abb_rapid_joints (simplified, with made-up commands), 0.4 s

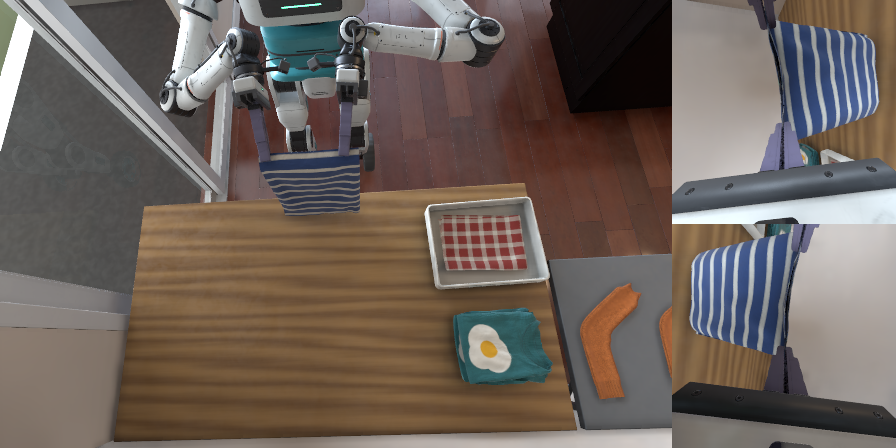R joints 53 27 -48 136 12 -101 -34, 527 -102 1141, 91 11 -40, 40 -1 91, 3. L joints 85 38 -79 134 26 -92 -6, 528 85 1141, 91 -13 -40, -40 1 -91, 3. Torso joints 397. Base. Camera 947 100 1899, -30 -5 -95, 4 100 -7
T_ROB_R: MoveAbsJ [53.3,27.3,-47.8,135.6,11.9,-101.1,-33.5], v10, fine, tool0;
T_ROB_R: g_MoveTo 2.8;
T_ROB_L: MoveAbsJ [84.5,37.7,-79.0,134.3,25.9,-91.6,-5.5], v10, fine, tool0;
T_ROB_L: g_MoveTo 2.8;
Set_torso [396.7];
Set_base [0.0,0.0,0.0];

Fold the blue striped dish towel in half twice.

T_ROB_R: g_MoveTo 3.9;
T_ROB_L: MoveAbsJ [84.5,37.8,-79.0,134.3,26.0,-91.7,-5.5], v10, fine, tool0;
T_ROB_L: g_MoveTo 3.9;
Set_base [0.2,0.0,0.0];
